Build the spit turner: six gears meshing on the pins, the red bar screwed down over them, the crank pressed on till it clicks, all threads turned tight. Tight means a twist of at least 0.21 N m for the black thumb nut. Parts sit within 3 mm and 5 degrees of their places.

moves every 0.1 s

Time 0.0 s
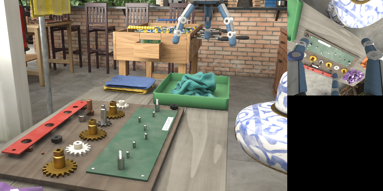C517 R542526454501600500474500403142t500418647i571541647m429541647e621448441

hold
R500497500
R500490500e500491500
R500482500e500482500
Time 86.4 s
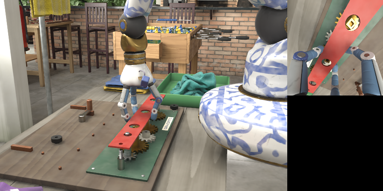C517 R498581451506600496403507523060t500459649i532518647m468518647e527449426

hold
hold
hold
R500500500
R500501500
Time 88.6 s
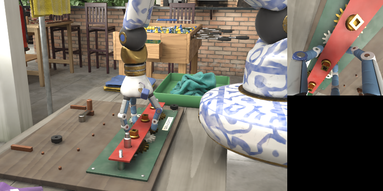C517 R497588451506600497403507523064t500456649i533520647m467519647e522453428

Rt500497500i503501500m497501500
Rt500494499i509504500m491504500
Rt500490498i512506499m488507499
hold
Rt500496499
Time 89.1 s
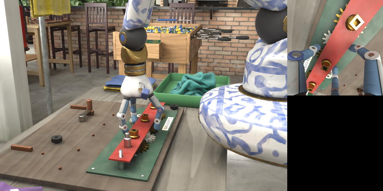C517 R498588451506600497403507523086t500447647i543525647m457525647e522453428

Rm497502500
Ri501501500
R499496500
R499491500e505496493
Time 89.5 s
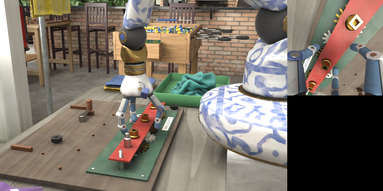C517 R497587451506600497403507523090t500446647i546526647m454527647e522453428

R499484500
R499478500
R500479500
R500485500
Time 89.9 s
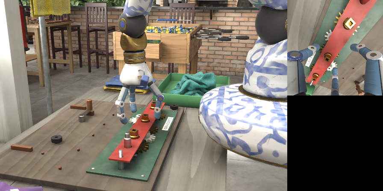C517 R497579451506600497403507523091t500446647i546526647m454527647e528449425

R500492500
hold
R500499500
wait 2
R494499499t500505500i495497500m505497500
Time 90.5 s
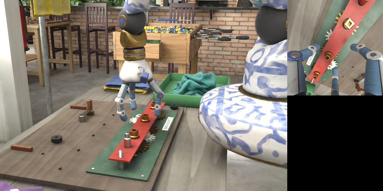C517 R497578451506600497403507523091t500446647i546526647m454527647e529448424

R487498498500498500500t500511500i490494500m510494500
R475498495500493501500t500512500i490494500m510494500
R463499493500487501500t500512500i490494500m510494500
R455499491500478502500t500512500i490494500m511494500
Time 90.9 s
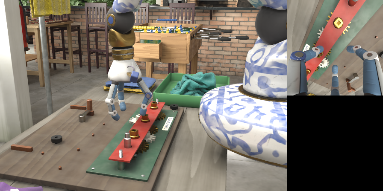C517 R487577449506600497401506514067t500459647i536521647m464521647e526451423

R451500491500469502500t500512500i489494500m511494500
R450500491500463503500t500503499i497498499m503498499
R450500491500462503500t500508498i490494497m509495497e482518503
R450502490499463503500t500503500i497498500m503498500e481520504
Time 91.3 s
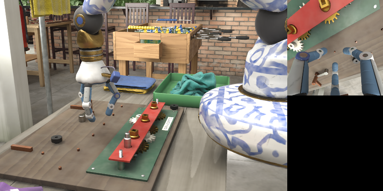C517 R466577444504600499407503464047t500469646i527515646m473516646e518458423

R450505490499466503500t500506499i494496499m507496499e480524506
R454509492499474503500t500499501i501501502m499501502e479527507
R460512493499482502500t500503499i497498499m503498499
R471516495499490501500t500499501i502501501m498501501
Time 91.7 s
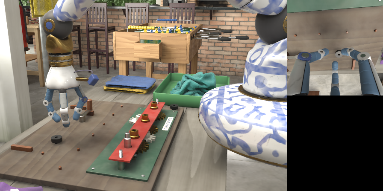C517 R447581440502600499428500430038t500472646i523513646m477513646e509469425

R481518496
R491515498t500498501
R497510499
R500505500500500501500
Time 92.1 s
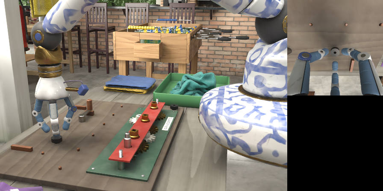C517 R441587439502600498430500428040t500472647i524514647m476514647e505476426

hold
hold
hold
hold
R500503500
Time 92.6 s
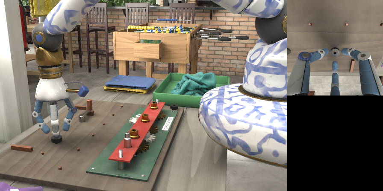C517 R441587439501600498431499428040t500472647i524514647m476514647e505476426

R500506500
R500509500
R500511500
R500510500
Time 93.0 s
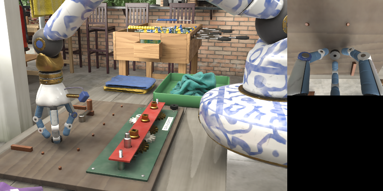C517 R442592439501600498430499428040t500472647i524514647m476514647e504479426

R499506500
hold
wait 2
Rt500505500i496498500m504498500
hold
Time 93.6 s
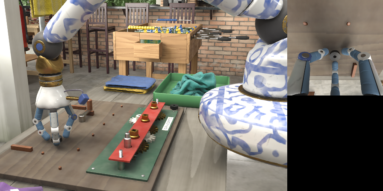C517 R441593439501600498430499428039t500473647i524514647m476514647e504480426

Rt500505500i496498500m504498500
Rt500505500i496498500m504497500
Rt500505500i496498500m504497500
Rt500505500i496498500m504497500
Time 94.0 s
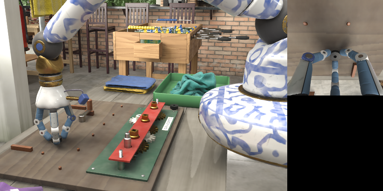C517 R441593439501600498430499428027t500479647i519511647m481511647e504480426

Rt500501500i495497500m501500500
Rt500504498i496497498m505497498
Rt500509495i489494494m512493494
Rt500511495i488493493m514492493
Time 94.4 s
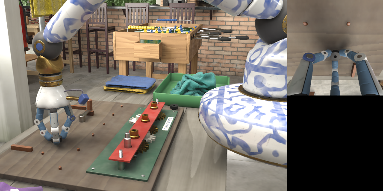C517 R441593439501600498430499428024t500481646i517510646m482510647e504480426

R501496500
R501489500
R504479497500498500500
R511470492500495500500
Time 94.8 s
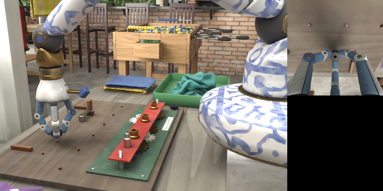C517 R443586438501600498432499427024t500481646i517510646m482510646e505476426

R519469486500485500500
R525474480500469500500t500511496i488492494m513492493
R527483478500456500500t500512495i486491493m515491492e520472497
R526490479500449500500t500513494i484490491m517490491
